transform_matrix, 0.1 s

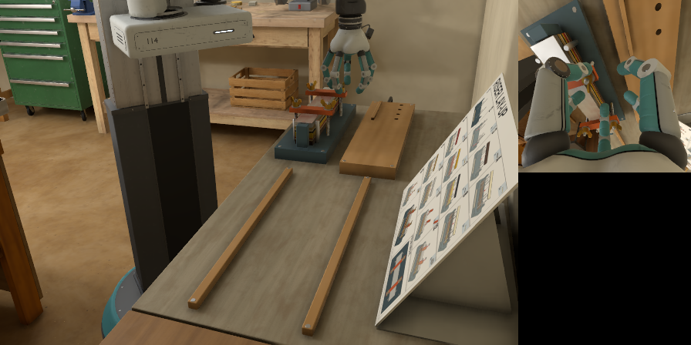R 283 434 98, 0 0 -100, 86 -51 0, 70, tips 0 -43 147, 41 -13 147, 25 35 147, -25 34 147, -41 -13 147. Camera 1382 -329 491, -82 37 -44, 43 90 -5
matrix: 0.511 0.860 0.001 0.283 0.860 -0.511 0.003 0.434 0.003 -0.001 -1.000 0.098; gripper: 0.070; thumb: 0.000 -0.043 0.147; index: 0.041 -0.013 0.147; middle: 0.025 0.035 0.147; ring: -0.025 0.034 0.147; little: -0.041 -0.013 0.147

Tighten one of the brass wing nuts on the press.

matrix: 0.353 0.936 0.000 0.282 0.936 -0.353 0.002 0.433 0.002 -0.001 -1.000 0.112; gripper: 0.068; thumb: 0.000 -0.040 0.146; middle: 0.025 0.034 0.147; ring: -0.025 0.035 0.146
